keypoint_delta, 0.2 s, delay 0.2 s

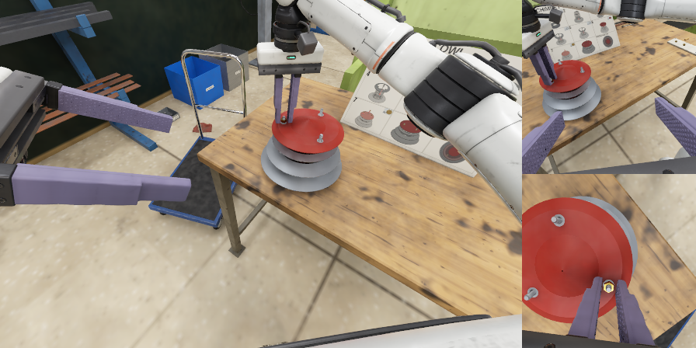R 59 318 465, 1 100 -1, -100 1 -7, 20. L -114 177 189, 79 52 31, 41 -8 -91, 128. Base. Camera 475, 0 76 65, 100 0 0

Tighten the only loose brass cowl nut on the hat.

R500500499484500531516500472 L500500500 B500500500
